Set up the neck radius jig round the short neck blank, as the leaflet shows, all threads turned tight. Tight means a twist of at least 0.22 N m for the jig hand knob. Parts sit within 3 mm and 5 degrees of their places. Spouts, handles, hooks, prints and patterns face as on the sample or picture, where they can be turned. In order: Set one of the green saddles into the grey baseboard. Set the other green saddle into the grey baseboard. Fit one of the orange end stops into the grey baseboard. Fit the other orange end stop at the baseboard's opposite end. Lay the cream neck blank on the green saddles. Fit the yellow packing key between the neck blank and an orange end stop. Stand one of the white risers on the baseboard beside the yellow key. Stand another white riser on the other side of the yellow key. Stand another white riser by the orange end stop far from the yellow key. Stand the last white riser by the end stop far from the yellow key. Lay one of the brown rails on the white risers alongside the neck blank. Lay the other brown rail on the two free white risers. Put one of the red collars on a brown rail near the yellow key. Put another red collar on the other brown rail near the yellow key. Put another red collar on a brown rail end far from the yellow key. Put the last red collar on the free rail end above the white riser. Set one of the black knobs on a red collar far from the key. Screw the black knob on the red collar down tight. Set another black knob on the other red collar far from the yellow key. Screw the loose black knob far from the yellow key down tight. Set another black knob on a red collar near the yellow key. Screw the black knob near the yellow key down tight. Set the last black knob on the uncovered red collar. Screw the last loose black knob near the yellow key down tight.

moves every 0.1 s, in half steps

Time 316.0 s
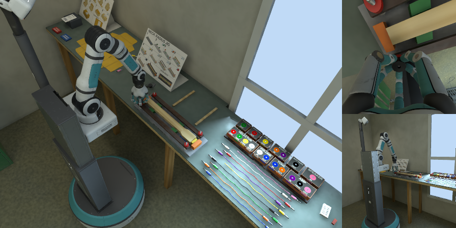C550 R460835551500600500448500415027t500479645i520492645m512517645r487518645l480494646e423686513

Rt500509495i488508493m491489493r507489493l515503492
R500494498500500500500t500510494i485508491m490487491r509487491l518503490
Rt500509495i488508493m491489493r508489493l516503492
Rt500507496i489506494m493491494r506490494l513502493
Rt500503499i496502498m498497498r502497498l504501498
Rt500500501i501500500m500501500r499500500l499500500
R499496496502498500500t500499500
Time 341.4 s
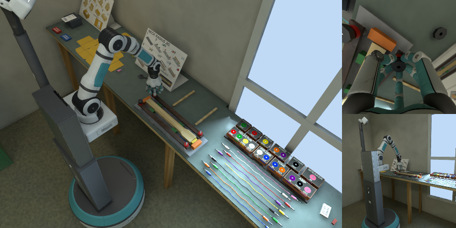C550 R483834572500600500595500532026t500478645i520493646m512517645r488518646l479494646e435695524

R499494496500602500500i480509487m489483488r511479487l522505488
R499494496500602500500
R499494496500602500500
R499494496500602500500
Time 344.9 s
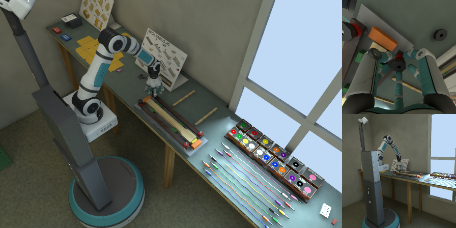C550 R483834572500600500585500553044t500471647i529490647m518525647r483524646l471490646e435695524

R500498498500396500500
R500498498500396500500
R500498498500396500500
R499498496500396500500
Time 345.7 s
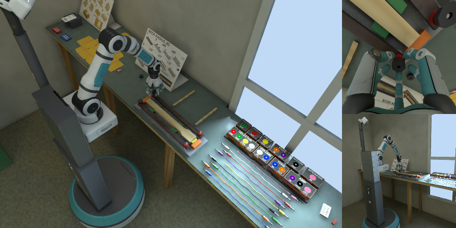C550 R483834572500600500445500583044t500471647i529490647m518525647r483524646l471490646e435695524

R500498498500396500500
R500498498500404500500
R502498498500440500500
hold
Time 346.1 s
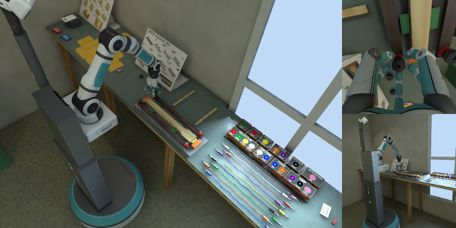C550 R483834572500600500405500532044t500471647i529490647m518525647r483524646l471490646e435695524

Rt500499500
hold
Rt500502500i498501500m499499500r501499500l501500500
Rt500505500i495502500m497496500r502496500l504502500
hold
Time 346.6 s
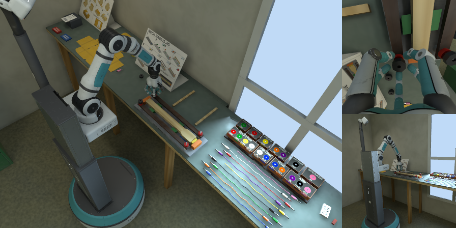C550 R483834572500600500405500532041t500472647i527491647m518524647r483523646l472491646e435696524

Rt500505500i495502500m497496500r503496500l504502500
R499498496502502500500t500505500i495502500m497496500r503496500l504501500
Rm497496500l504501500
R499498496500508500500t500502499i497501499m498498499r501499499l502500499
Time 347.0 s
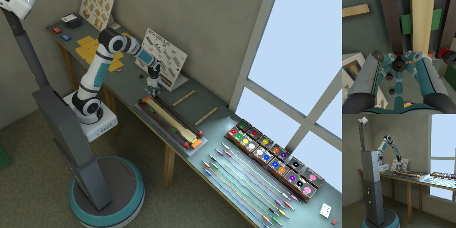C550 R483834572500600500405500533031t500477647i522493647m514520647r486519647l477493646e435695524

R498498498500544500500t500507496i490503495m494492495r506492495l509503496
R498500498500582500500t500512493i484505490m490486490r510486490l515505491
R500498498500600500500i485505492m491488492r509488493l514504493
R500496498500602500500t500514493i483506490m489486491r510485491l516505491
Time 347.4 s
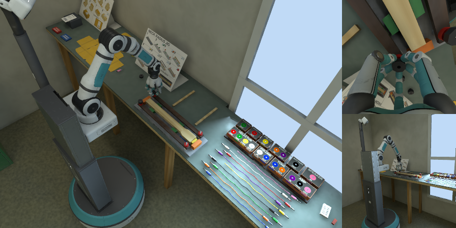C550 R483835572500600500435500576028t500478646i520493646m513518645r488518645l480493645e435695524

R500496498500602500500t500515492i481507488m488484489r511483489l518506490
R500496498500602500500m488483488l518506489
R500496498500602500500i480507488
R500496498500602500500
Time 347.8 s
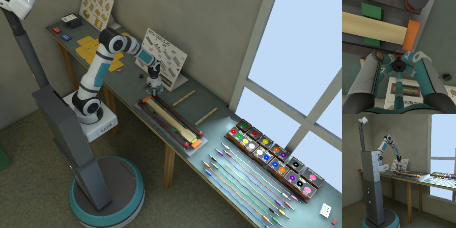C550 R483835572500600500507500600027t500478646i520494645m513518645r488517645l480493645e435695525

R500496498502602500500
R500496498502602500500
R500496498500602500500
R500496498500602500500
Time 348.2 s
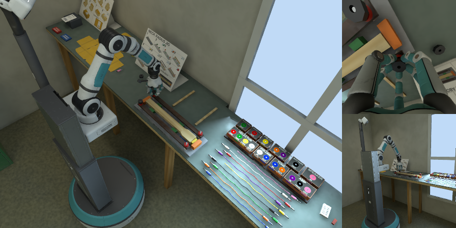C550 R483835572500600500569500573027t500478646i520494645m513518645r488517645l480493645e435696525

R500496498502602500500m490483489r510483489
R500496498502602500500
R500496498500602500500
R500494498500602500500
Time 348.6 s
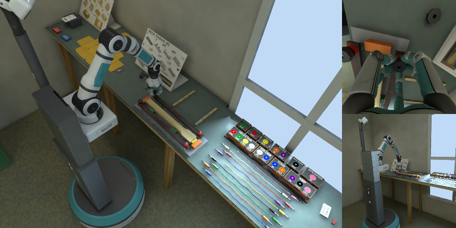C550 R483835572500600500600500493027t500478646i520494645m513518645r488517645l480493645e435696525

R500494498500602500500
R499496496502602500500
R499494496502602500500
R500494498500604500500
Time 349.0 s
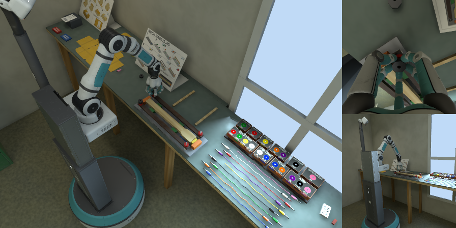C550 R483835572500600500566500425027t500478646i520493646m513518645r488517645l480493645e435695524

R500494498500604500500
R500494498500602500500
R500494498500602500500
R499494496500602500500
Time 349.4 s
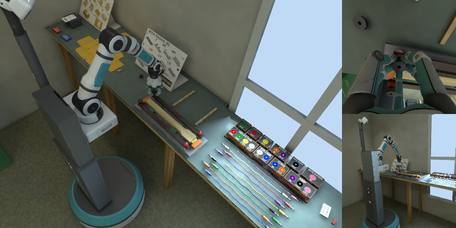C550 R483835572500600500493500400027t500478646i520493646m513518645r488517645l480493645e435696525

R499494496500598500500
R500494498500566500500t500516491m490482489r509482489l517506490
R500494498500526500500
hold
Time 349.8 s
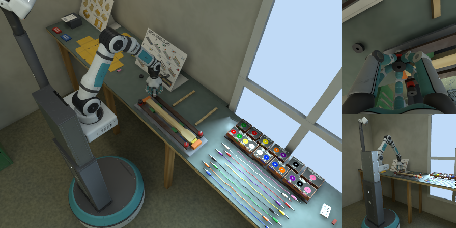C550 R483835572500600500447500415027t500478646i520493646m513518645r488517645l480493645e435696525

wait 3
R500492498
hold
hold
Rt500510495i487504493m494489494r506489494l511504494
Rt500502499i498501499m499498499r501498499l502501499
Rt500499500i501500500m500501500r500501500l499500500
R500492498500492500500
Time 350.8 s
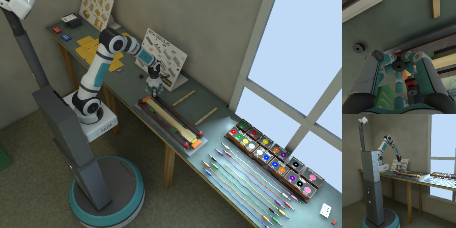C550 R483835572500600500447500415030t500477646i521493646m514519646r487518646l479493645e435695524

R499494496500454500500t500499499i500500499m500500499r499500499
R499496496502416500500i500500499m501500499r499500499l499500499
R500498498500402500500t500496500i503498500m503502500r497503500l496499500
R499498496500398500500t500495501i506497500m504504500r497505501l494499500
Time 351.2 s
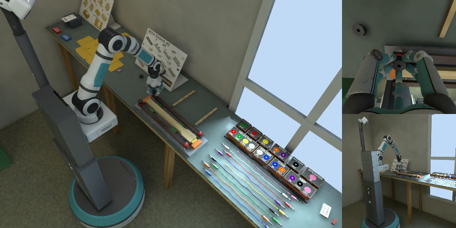C550 R483834572500600500497500400033t500476645i523493646m515520645r485519645l477492645e435695524

R497500496500398500500t500495501i507497500m503504501r496506501l493499501
R500500498500398500500i504498501r498503501l496499502
R500498498500398500500
R499498496500398500500t500499500
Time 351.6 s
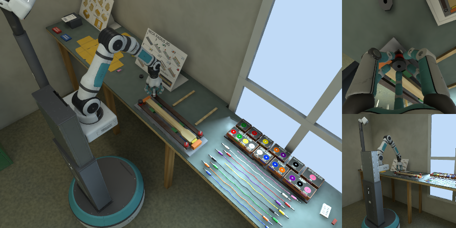C550 R483834572500600500569500427043t500471646i529490647m517524646r482524646l471491647e435695524

R499498496500398500500
R500498498500398500500
R500498498500398500500i500501500
R500498498500398500500
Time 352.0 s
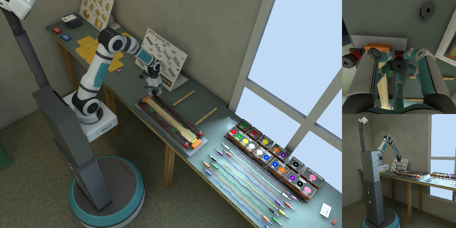C550 R483834572500600500600500497043t500470646i529490647m517524646r482524646l471491647e435695524

R500498498500398500500
R499498496500398500500
R499498496500398500500
R500498498500398500500
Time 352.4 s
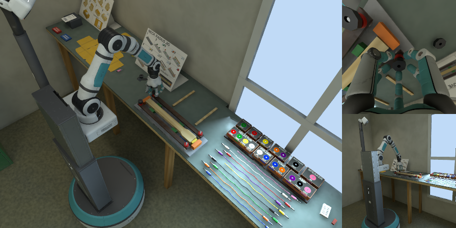C550 R483834572500600500573500569043t500470646i529491647m517524646r482524646l471491647e435695524

R500498498500398500500
R500500498500398500500
R499500496500398500500
R500498498500398500500
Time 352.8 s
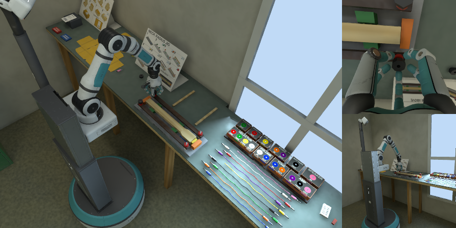C550 R483834572500600500503500600043t500470646i529491647m517524646r482524646l471491647e435695524

R500496498500398500500
R500498498500398500500
R502498498500400500500
R501498496500400500500
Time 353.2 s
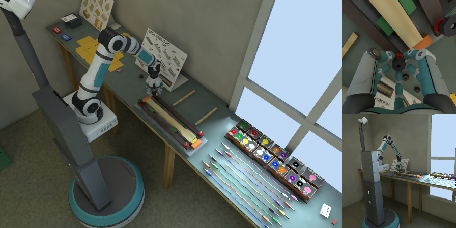C550 R483834572500600500432500573043t500470646i529491647m517524646r482524646l471491647e435695524

R499498496500400498500
R500498498500432498500
R500498498500474500500
hold
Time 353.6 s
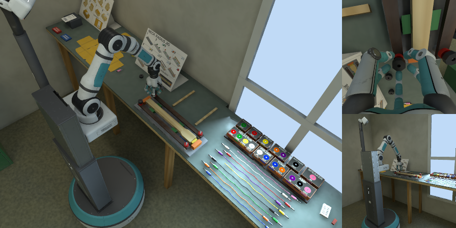C550 R483834572500600500405500531043t500470646i529491647m517524646r482524646l471491647e435695524

hold
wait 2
R500500498
R500502498
hold
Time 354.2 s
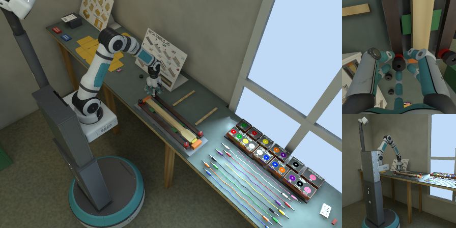C550 R483834572500600500405500531043t500470646i529491647m517524646r482524646l471491647e435695524

hold
Rt500501500i498500500r501499500l502501500
Rt500504500i495501500m498497500r503497500l505502500
R500498498500502500500i495501500m497497500r503496500l506502500
Rt500504500i495502499m497496500r503496500l506502499
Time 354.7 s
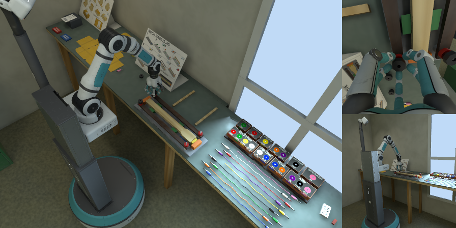C550 R483834572500600500405500532037t500474646i525492647m516522646r485521647l476492647e435695524

Rt500504500i495502499m497496500r503496500l505501499
R499498496502508500500t500504500i496501500m497496500
R499498496502546500500t500503499i495502498m497496498r503496498l506502498
R499498496500584500500t500508496i487504493m493490493r507490493l514505493
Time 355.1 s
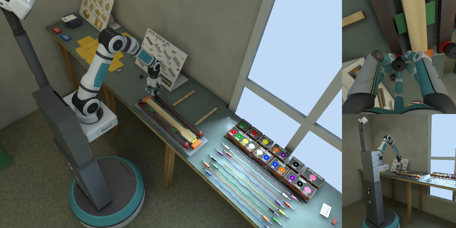C550 R483834572500600500416500554030t500477646i521493646m514519646r487518646l478493647e435695524

R500500498500598500500t500513492i480507488m488484488r512483488l521507488
R500498498500600500500r511484489l521506488
R499496496500602500500t500513492i480507488m488484488r511484489l521507487
R499496496500602502500t500513493l521507487
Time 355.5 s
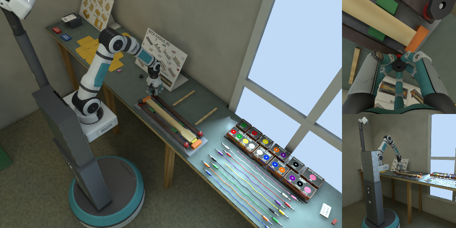C550 R483835572500600500478500597027t500478645i520493645m513518645r488517645l480493646e435695524

R500496498500602502500
R498496498500602500500
R498496498500602500500
R500496498500602500500
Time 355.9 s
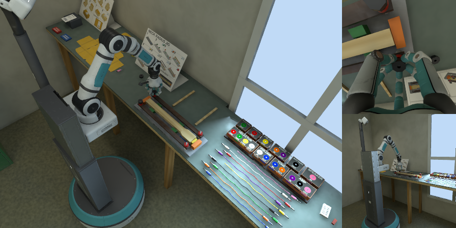C550 R483835572500600500553500585027t500478645i520493645m513518645r488517645l480493646e435696525

R500496498500602500500
R498496498502602500500
R498496498502602500500
R500496498500602500500
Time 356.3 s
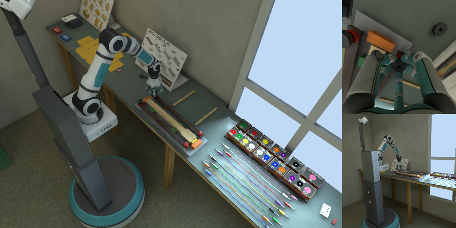C550 R483835572500600500597500523027t500478645i520493645m513518645r488517645l480494646e435695524

R500496498500602500500
R500496498500602500500
R500494498500602500500
R500494498500602500500
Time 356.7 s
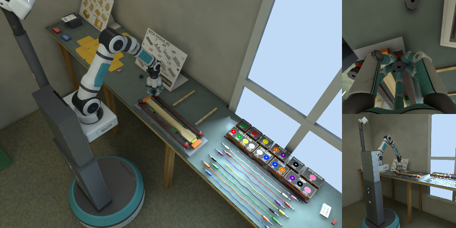C550 R483835572500600499585500447027t500478645i520493645m513518645r488517645l480494646e435696525

R500496498502602500500i480508487r510483489
R500494498502602500500
R500494498500602500500
R500496498500602500500
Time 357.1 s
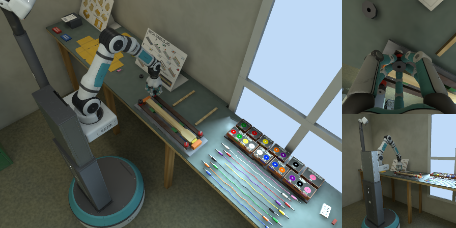C550 R483835572500600500523500403027t500478645i520494645m513518645r488517645l480493646e435696524

R500494498500602500500
R500494498500602500500
R500494498500600500500
R500494498500568498500
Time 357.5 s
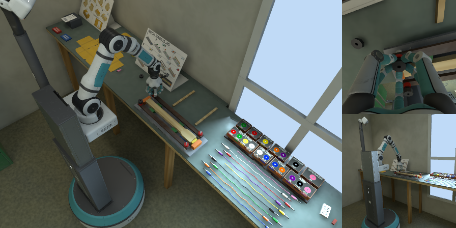C550 R483835572500600500451500413027t500478645i520494645m513518645r488517645l480493646e435696524

R500494498500526498500
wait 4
R500492498
R500490498
hold
hold
Rt500508496i487504493m493490494r506490494l514505493
Rt500501499i498501499m499498499r501498499l502501499
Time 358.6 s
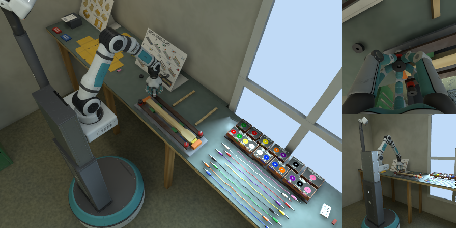C550 R483835572500600500447500415027t500478645i520494645m513518645r488517645l480493646e435695524

Rt500499500i501500500m500501500r500501500l499500500
R500492498500496500500
R499496496500482500500t500499499i500500499m500500499r500500499l500500499
R499500496500464500500t500499499i500500499m500500499r499500499l499500499
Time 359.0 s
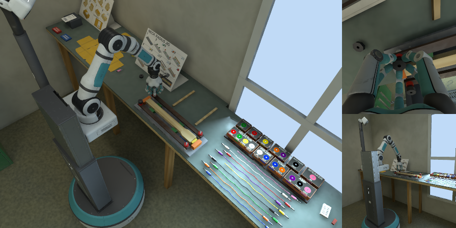C550 R483834572500600500452500412031t500477645i522494646m514520646r487519646l478493646e435695524

R499502496500436500500t500496500i503499499m502502499r498502499l497499499
R500500498500410502500t500497501i503498500m503502500r498503500l496500500
R499500496500398502500t500498501i503498500m502502500
R499500496500396500500i501499500m501500500l499500500
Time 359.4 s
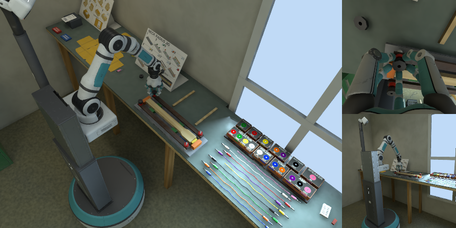C550 R483834572500600500512500401037t500473645i525492645m516522645r485521645l475492646e435695524

R500498498500396500500t500499501i502499501m500501501r499502501l498499501
R500498498500396500500t500498501i502499501m501501501r498502501l497499501
R500498498500396500500t500497501m501502501r498502501
R500498498500396500500i502499501
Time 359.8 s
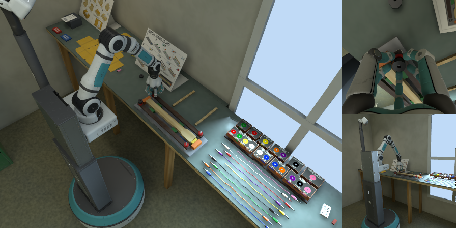C550 R483835572500600500580500440040t500472646i527491646m517523646r483523646l473491646e435695525

R500498498502396500500
R499498496502396500500
R499498496500396500500
R500498498500396500500
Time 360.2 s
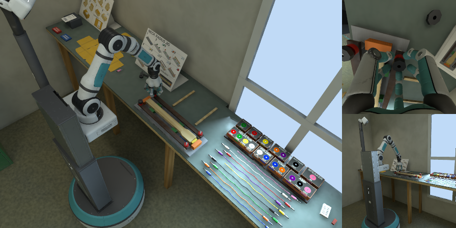C550 R483834572500600500599500515042t500471646i528491647m517524646r483523646l472491647e435695524

R500498498500396500500
R499498496500396500500
R499498496500396500500
R500498498500396500500
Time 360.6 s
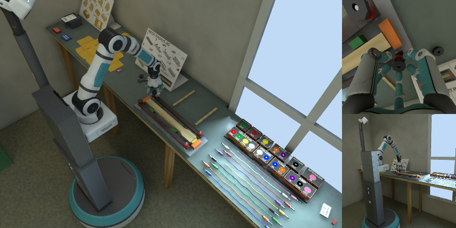C550 R483834572500600500558500582042t500471646i528491647m517524646r483523646l472491647e435695524

R500498498500396500500
R500498498500396500500
R500498498500396500500
R500498498500396498500
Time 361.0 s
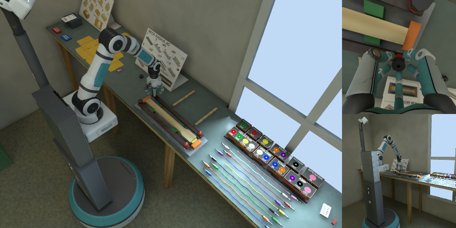C550 R483834572499600500481500598042t500471646i528491647m517524646r483523646l472491647e435695524

R502498498500396498500
R500498498500396500500
R499498496500396500500
R499498496500404500500
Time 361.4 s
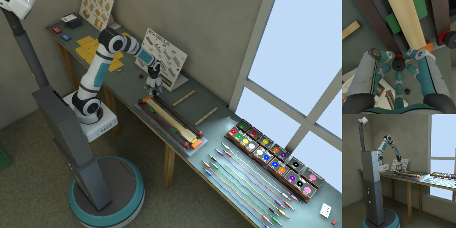C550 R483834572500600500417500555042t500471646i528491647m517524646r483523646l472491647e435695524

R500498498500440500500
hold
hold
hold
hold
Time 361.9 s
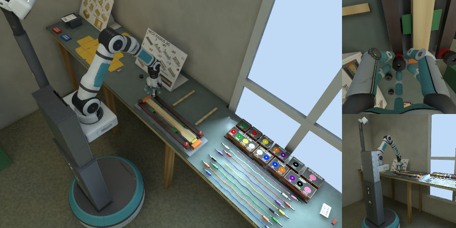C550 R483834572500600500405500531042t500471646i528491647m517524646r483523646l472491647e435695524

hold
R499502496
hold
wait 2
Rt500503500i497501500m499498500r501498500l503501500
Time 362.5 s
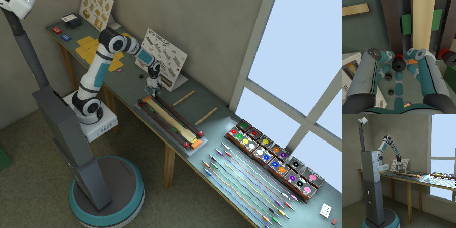C550 R483835572500600500405500532042t500471646i528491647m517524646r483523646l472491647e435696525

Rt500505500i495502500m498497500r502497500l505501500
hold
Rt500505500i495502500m498497500r502497500l505502500
R500498498500502500500t500504500i496501500m498497500r502497500l504502500
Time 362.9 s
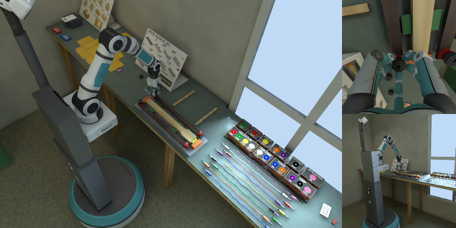C550 R483835572500600500405500532035t500476646i523493647m515521646r485521646l476492647e435696525

R500498498500510500500m498497500r502497500l503501500
R500500498500544500500t500503499i495501498m498498499r502498499l505501498
R499500496500582500500t500508496i487504493m494491495r507491495l513504493
R499500496502598500500t500513492i480507488m489486490r510486490l520505488
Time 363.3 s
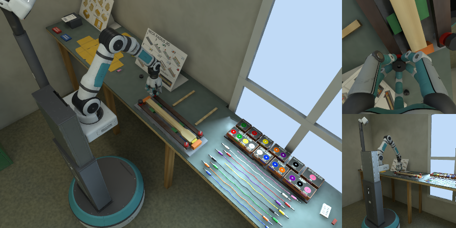C550 R483835572500600500427500569028t500478646i521493646m514518645r487518645l478494646e435696525

R500498498502602500500t500511494i483506490m491488492r508488492l517504490
R500496498500602502500t500511494m490488492r508488492l518504490
R500496498500602502500t500513493i480507488m488485490r510486490l521505488
R498496498500602500500t500514492i478507487m488484489r511485489l522505487
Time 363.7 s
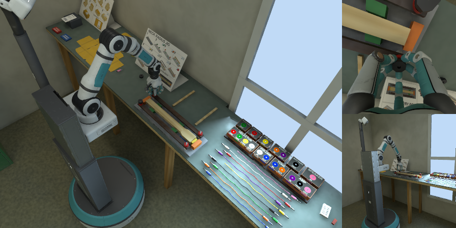C550 R483835572500600500497500600026t500479645i520494646m513517645r487517645l479494646e435696525

R498496498500602500500
R500496498500602500500l523505487
R500496498500602500500r512485489
R500496498500602500500
